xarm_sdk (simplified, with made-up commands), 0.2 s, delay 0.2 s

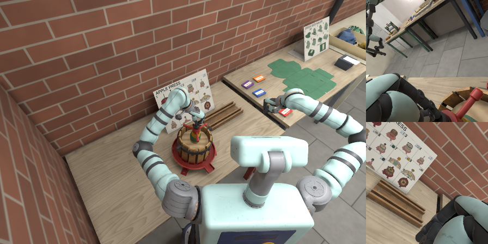R 529 -220 333, 0 0 -100, 95 30 1, 0, tips 18 37 68, 14 40 105, 5 37 63. L 472 132 300, 0 0 -100, 3 100 0, 0, tips 11 -41 103, 18 -39 104, 2 -38 103. Base. Camera -179 249 1092, 64 -4 -76, -3 -100 3
right.set_servo_cartesian([528.7, -220.0, 332.6, 179.7, -0.1, 107.6])
right.set_gripper_position(0)
right.move_thumb(17.7, 37.0, 67.6)
right.move_index(14.5, 40.0, 104.5)
right.move_middle(5.2, 36.6, 62.8)
left.set_servo_cartesian([472.2, 132.5, 300.2, -179.7, 0.3, 178.5])
left.set_gripper_position(0)
left.move_thumb(11.1, -41.4, 102.7)
left.move_index(18.3, -39.3, 104.3)
left.move_middle(2.4, -38.3, 103.3)
base.move(0.0, 0.0, 0.0)

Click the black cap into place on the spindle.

right.set_servo_cartesian([530.6, -217.9, 331.6, 179.8, 0.0, 107.7])
right.move_thumb(18.2, 37.7, 68.1)
right.move_index(14.3, 40.6, 104.7)
right.move_middle(5.2, 36.6, 62.7)
left.set_servo_cartesian([474.1, 135.6, 298.7, -179.8, 0.2, 178.6])
left.move_thumb(15.4, -58.7, 94.1)
left.move_index(16.1, -28.7, 98.7)
left.move_middle(3.7, -34.4, 101.1)
